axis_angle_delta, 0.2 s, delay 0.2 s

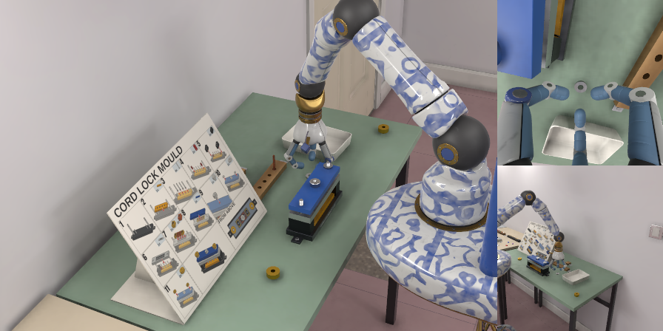R 482 -201 38, 0 0 -100, 97 -24 0, 36, tips 0 -26 132, 22 13 133, -22 13 133. Base. Camera -189 1316 1209, 40 -71 -57, -89 -46 -5

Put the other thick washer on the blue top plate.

position: 0.0 0.0 -0.5; rotation: -0.21 -0.62 -0.76 0.6; gripper: 3.6; thumb: 0.0 -0.1 0.0; index: 0.0 0.0 0.0; middle: 0.0 0.0 0.0
base: 0.0 0.0 0.0
